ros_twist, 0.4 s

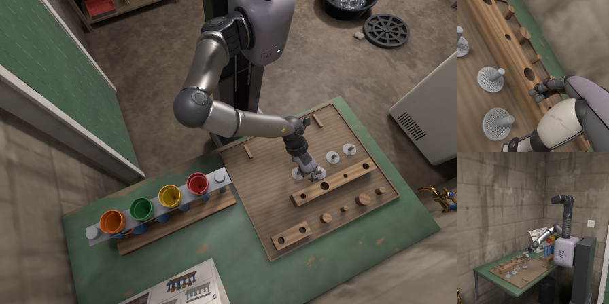R 479 -82 82, 0 0 -100, 98 18 0, 68, tips 12 -1 105, 20 79 105, 6 80 105, -9 34 55. Base. Camera 574 -400 869, -33 15 -93, 49 87 -3

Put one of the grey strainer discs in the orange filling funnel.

twist: {linear: {x: -0.001, y: 0.003, z: -0.069}, angular: {x: 0.02, y: 0.02, z: 0.00}}
gripper: {position: 0.043}
thumb: {thumb_x: 0.000, thumb_y: 0.032, thumb_z: 0.000}
index: {index_x: 0.000, index_y: -0.033, index_z: 0.000}
middle: {middle_x: 0.000, middle_y: -0.030, middle_z: 0.000}
ring: {ring_x: 0.000, ring_y: 0.000, ring_z: 0.000}
cmd_vel: {linear: {x: 0.000, y: 0.000}, angular: {z: 0.000}}
